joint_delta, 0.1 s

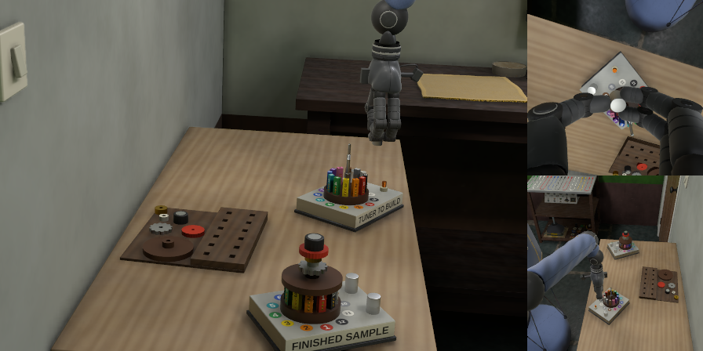R joints 128 46 -120 131 -72 17 72, 583 -240 163, 2 0 -100, -16 99 0, 10, tips 0 -17 158, 15 16 160, -15 16 160. Torso joints 564. Base. Camera 789 1602 718, 2 -94 -33, -100 -3 4

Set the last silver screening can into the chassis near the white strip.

R475512473525521456509490t500511495i500490495m500490495 B500500500
